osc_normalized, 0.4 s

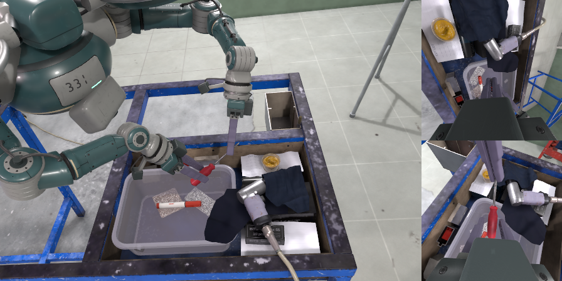R 359 110 168, 29 50 -82, 87 -50 0, 34. L 402 186 219, 14 -43 -89, 61 -67 42, 2. Camera 816 -241 850, -53 47 -70, 74 67 -11

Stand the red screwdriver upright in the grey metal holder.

[-0.028, -0.045, 0.063, 0.000, 0.000, 0.000, 0.14, -0.006, 0.058, 0.022, 0.040, -0.036, 0.005, 1.00]
